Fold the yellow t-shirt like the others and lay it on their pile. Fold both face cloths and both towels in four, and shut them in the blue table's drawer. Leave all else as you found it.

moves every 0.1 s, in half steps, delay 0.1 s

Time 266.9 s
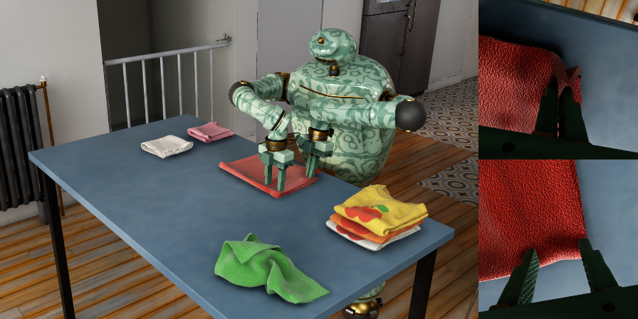C523 R523680622500600500564500424045e496626690 L554685647486598489564500423004e616617608

R499498504
hold
hold
R500510500
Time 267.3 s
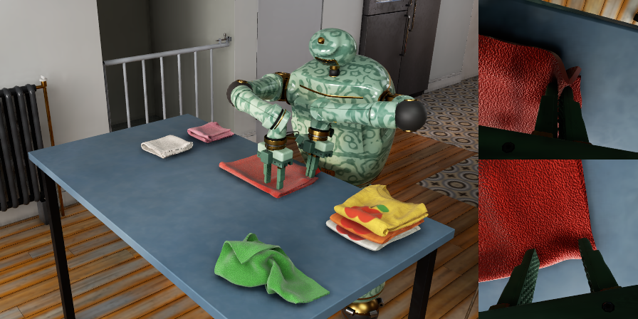C523 R523680623500600500564500424045e496626690 L554685647486598489564500423004e616617608

R502520501
R502524501
R500520500
R500512500
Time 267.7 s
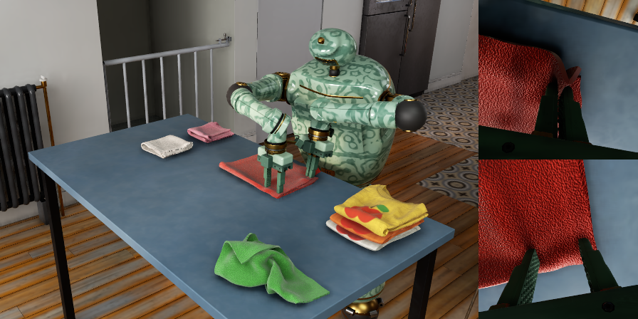C523 R523684623500600500564500424045e496628690 L554685647486598489564500423004e616617608

hold
R500508500
hold
R499506502500500500490
R496506505500500500490
R493508508500500500490
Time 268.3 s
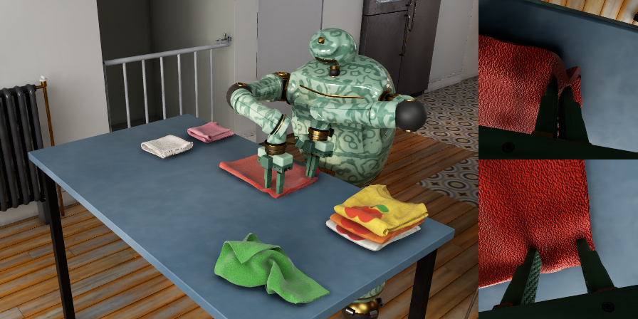C523 R523684623500600500564500424035e495628690 L554685647486598489564500423004e616617608

R493508508
hold
hold
R497506501
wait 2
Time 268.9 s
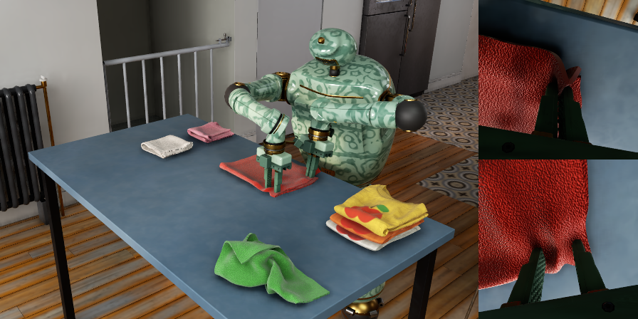C523 R522684624500600499564499424031e494628691 L554685647486598489564501423004e616617608

R494506506502500501490
R491506510
R491508508
R496508505500500500497
hold
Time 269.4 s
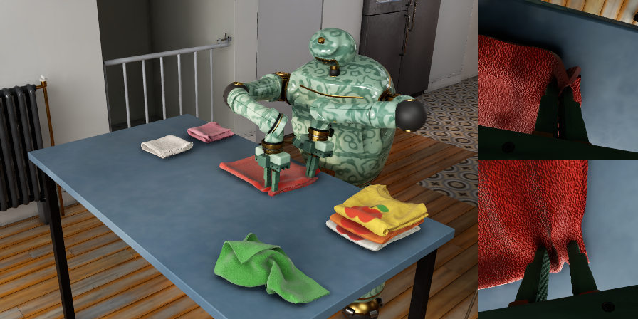C523 R521684625500600500565499424021e493628692 L554685647486598489564500423004e616617608

hold
hold
hold
R494506506502500501490
R490506511502500501490
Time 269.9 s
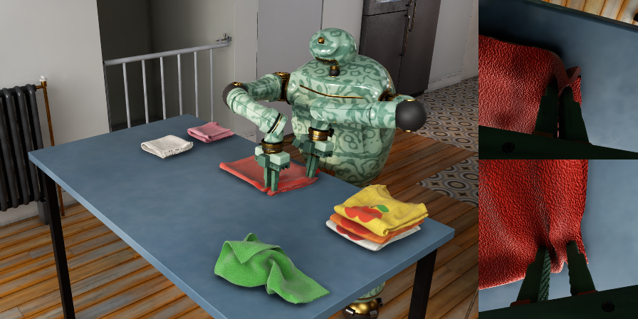C523 R521684625500600499565499424010e492628692 L554685647486598489564500423004e616617608

R491508510502500501495
R494508504502500501495
hold
hold
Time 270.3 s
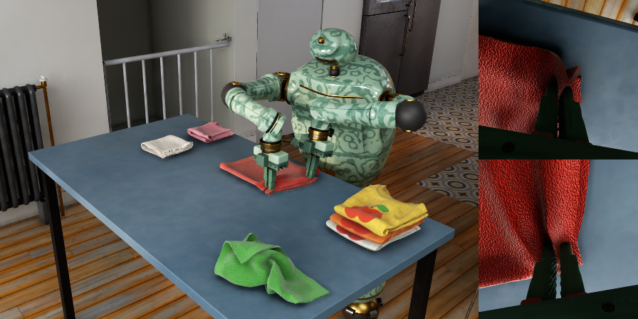C523 R520684627501600500565499424006e491628693 L554685647486598489564501423004e616617608

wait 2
L503498497500500500540
L504490493500500500540
L502482492501500498535
L497478497
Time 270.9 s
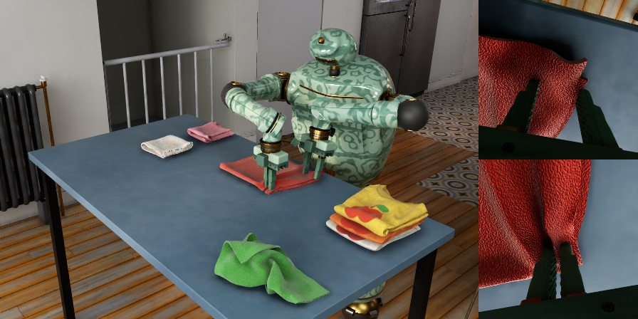C523 R520684627501600500565500424006e491628693 L555683646486598489564501423044e618617608

L496478499
L496480501
hold
L497496501
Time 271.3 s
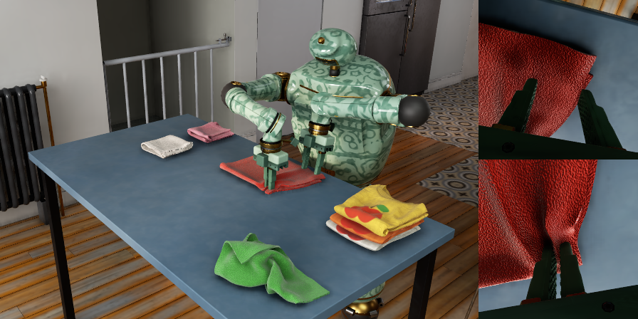C523 R520684627500600500565500424006e491628693 L554679646487599489564500423047e618614608

hold
hold
L500500500
hold
L501502498
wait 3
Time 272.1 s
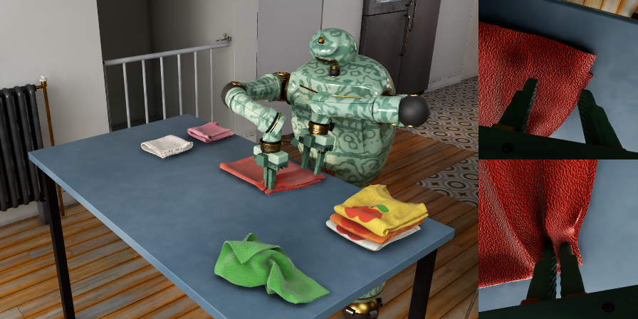C523 R520684627500600500565500424006e491628693 L554679646487599489564500423047e618614608

L495512503
L491526503
L489532503
L491528503
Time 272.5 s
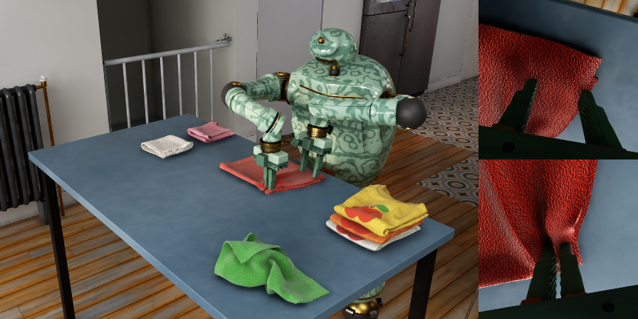C523 R520684627500600500565500424006e491628693 L553684646487599489564500423047e616617608

L493518502
hold
hold
hold
L494506506500500500490
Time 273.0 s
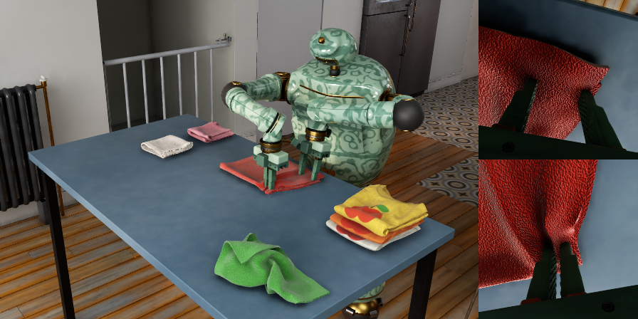C523 R520684627500600500565500424006e491628693 L552685646487599489564500423047e615617608

L491506510500500500490
L493506508500500500490
L497506503500500500496
hold
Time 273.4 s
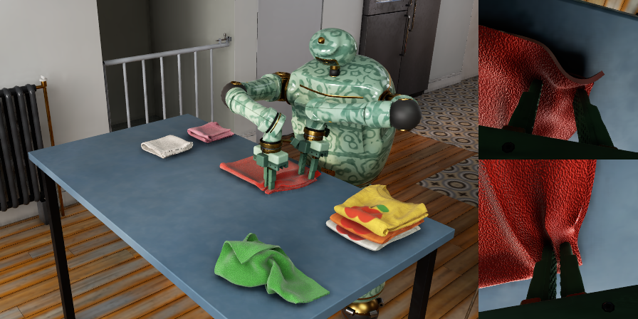C523 R520684627500600500565500424006e491628693 L551685648487599489564500423034e612617609

hold
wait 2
L496508507502500501490
L493508510502500501490
L493506508500500500495
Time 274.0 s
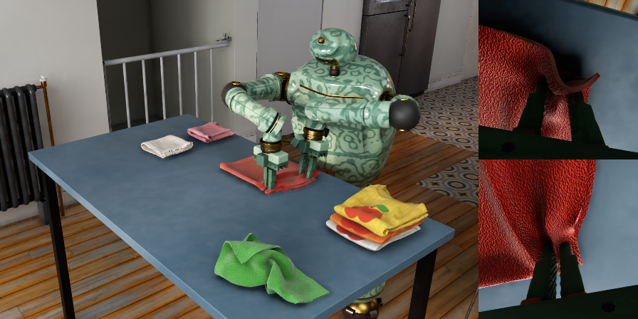C523 R520684627500600500565500424006e491628693 L550685649487599489564500423025e612617609

hold
hold
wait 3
L494508506502500501490
L491508510502500501490
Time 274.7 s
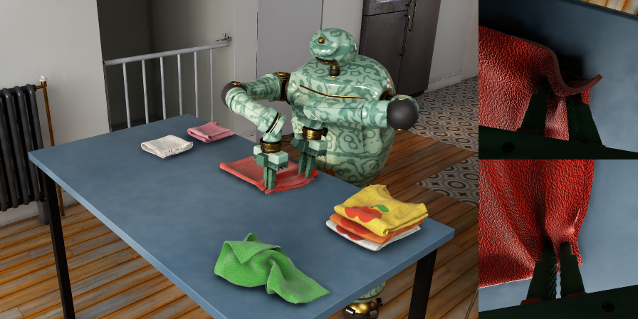C523 R520684627500600500565500424006e491628693 L550685649487598489564500423021e611617609

L493506508500500500493
L496508505500500500493
L499508502500500500495
L499506502500500500495
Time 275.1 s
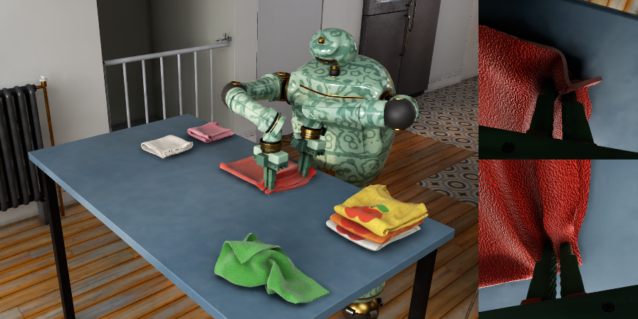C523 R520684627500600500565500424006e491628693 L549685650487598488565500424010e609617610

L499508502502500501495
hold
hold
L500508500501502498500
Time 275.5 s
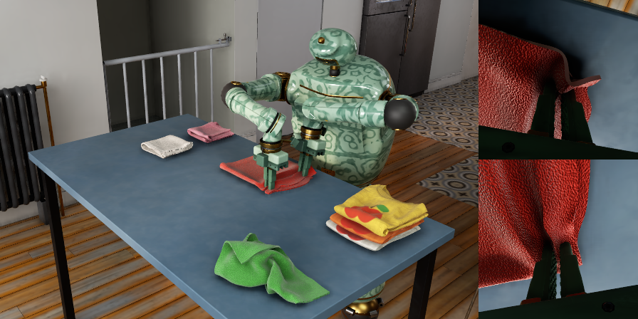C523 R520684627500600500565500424006e491628693 L549685650486598489565500424008e609617610

hold
hold
hold
R497498503 L499498504
R494488504 L496488505
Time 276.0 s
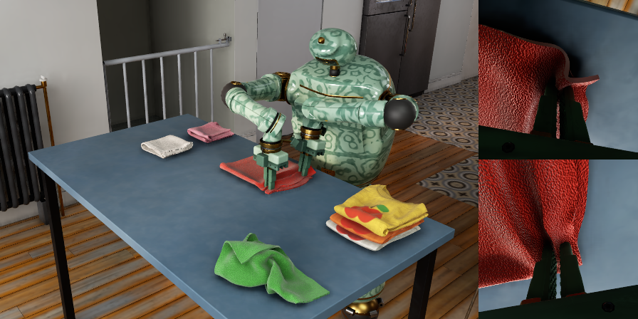C523 R520684627500600500565500424006e491628693 L548685650487598489564500423006e609617610

R491476510500500500490 L492476512
R489464515 L488464517
R488460519498500499500 L487462521
R486462518496500499500 L485464520498500499500
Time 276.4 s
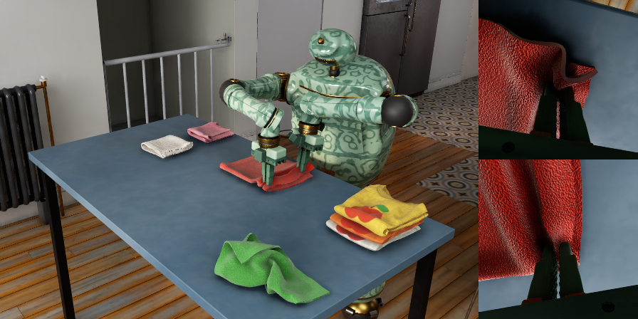C523 R518678629500600500565499424005e488624696 L546679653487599489564500423006e606613612

R483466520497500497500 L484466522
R482466524497500497500 L482466524499500497500
R481470525497500497500 L481470525499500497500
R481472525495500496500 L481472525
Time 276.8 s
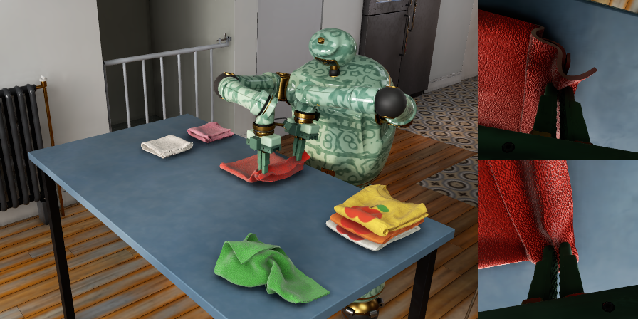C523 R514671633502600497565496424005e483620702 L542672658488599488564498424006e601608616

R484478522497500497500 L486478523498500499500
R489484515499500497500 L491484516
R496490507 L496492507
R499496502
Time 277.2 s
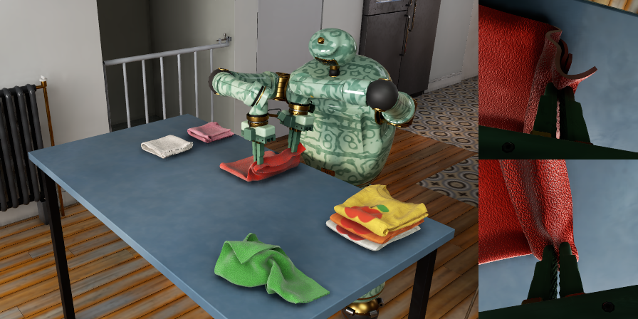C523 R511667637504600495564493424005e479619706 L540668662489598487564497424006e598605619

hold
hold
R495498509498500499500 L495498509498500499500
R488498517497500497500 L488496517499500497500
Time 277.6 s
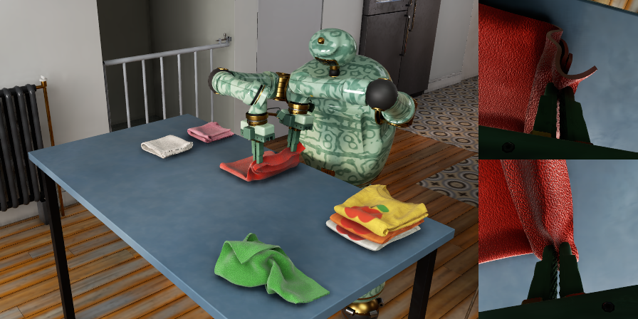C523 R511667638504600495565493424005e479619707 L539668662489598487564497424006e597605620

R479496525495500496500 L481496527499500497500
R476496530495500496500 L477496532497500497500
R474498536496500494500 L476496536
R474500536494500494500 L474498536496500499500
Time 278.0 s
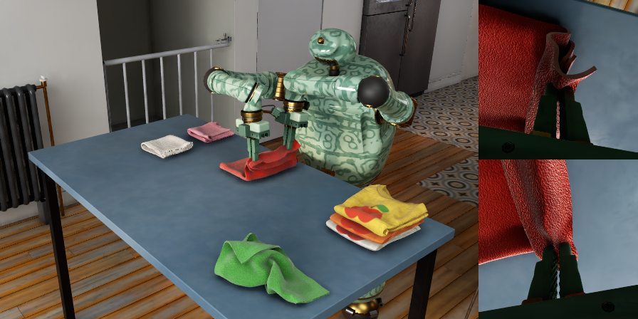C523 R506666643507599491564489424005e472621715 L535667667491598485564494424006e589604626

R474506534494500494500 L474506534496500499500
R475512532494500494500 L477514532497502497500
R476520530494500494500 L478520531
R478524529494500494500 L480524529497500497500
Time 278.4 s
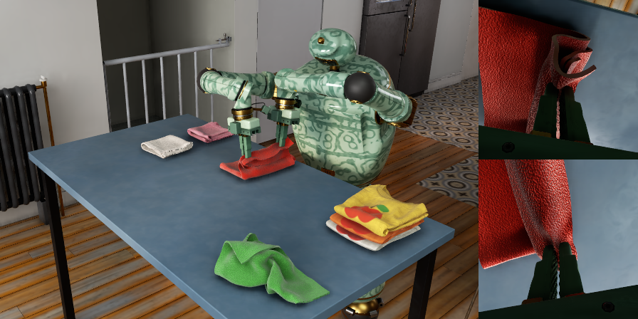C523 R501667649511599487564483425005e467623723 L530668674492598482564492424006e583604631

R481528525492500493500 L483528528
R484530524492500493500 L483530526495500496500
R484532522490500493500 L486532525495500496500
R485532520488500492500 L489532522495500496500
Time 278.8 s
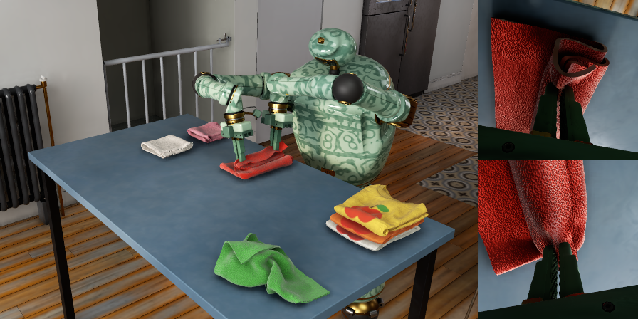C523 R496674656516597481563475426005e462632734 L525675680495598479564487424006e574607639

R491528516489500490500 L493526517495500496500
R494520511492500491500 L496520511495500496500
R498512506 L498510506
R501508503498502499500
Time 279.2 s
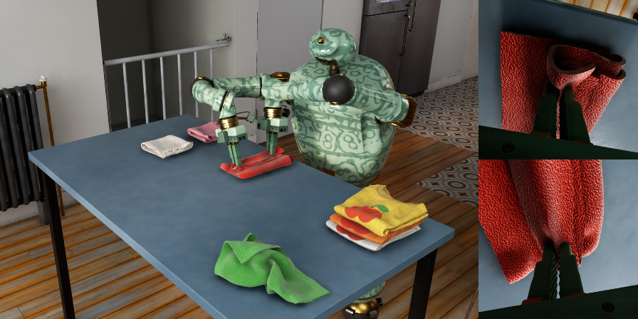C523 R494679658522594474561466428005e460636741 L523680683497597476564483425006e570609643

hold
hold
hold
R499506504509498505525 L499502504504500501525
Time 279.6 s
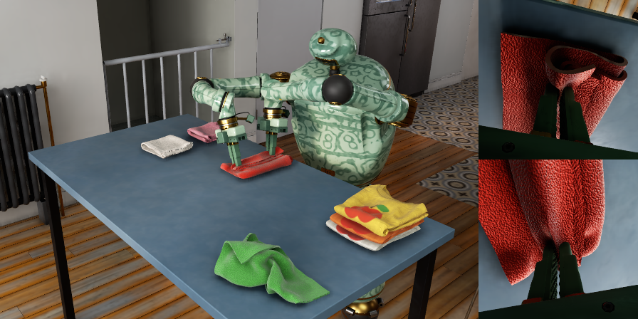C523 R494679658522594473560465428005e460637742 L523680683497597476564483425006e570609643

R496506507514498509500 L495502509507500504500
R495506509515500511500 L495502509509500505500
R493500508515500513500 L496500507507500504500
L498500506505500504497
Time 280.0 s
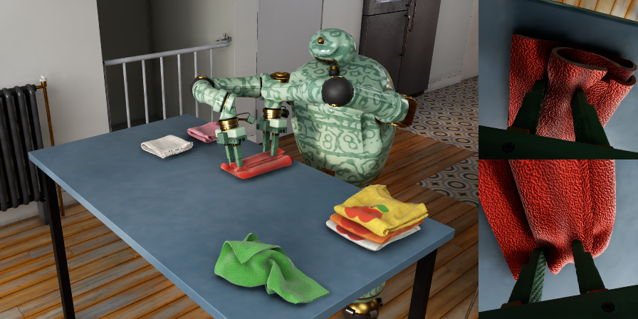C523 R493680660517596480562474426030e460634739 L522681684495598479564487424031e570610642

hold
hold
hold
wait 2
R496502507505502504500 L494500506503500503503
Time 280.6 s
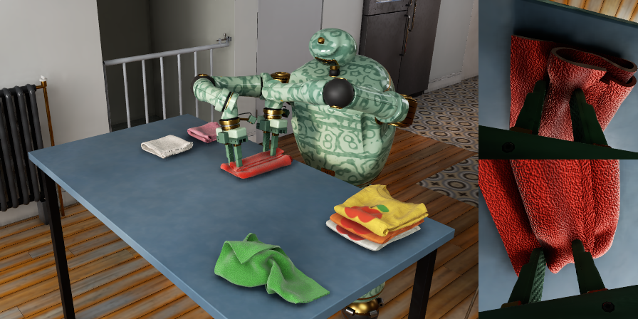C523 R493680660514598484563479426030e461633737 L522681685493598481564490424028e571611641

R489502513511502510500 L489500513508500507500
R483502522517500514500 L483502522513500513500
R476502528520500517500 L478502529518500516497
R472502533522500517500 L472502533520500517500
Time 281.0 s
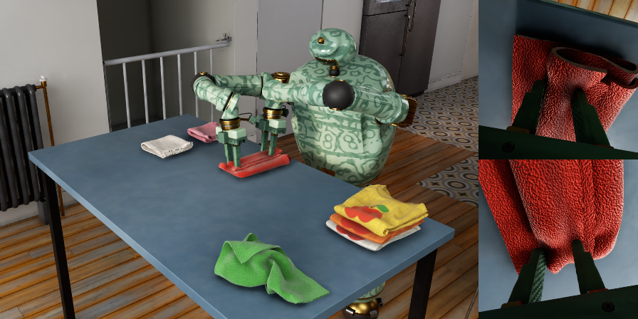C523 R490680663506599492564490424030e462629735 L519681688487598488564499423031e571614639

R472500533520500517500 L472500533518500514500
R472500533517500514500 L472500533518500514500
R472500533515500511500 L474498534518500514500e497536489
R476492530511500510500 L479492527515500513500
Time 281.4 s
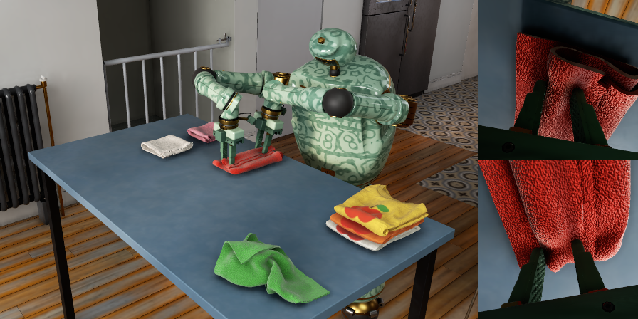C523 R485680670496600505564507424030e462624736 L514681695477597501564516425028e570620637

R482484524510500509500 L486484518510500509500
R488474517 L492474512504500506503
R493466510 L496468507
R496462507 L499464504502500501500
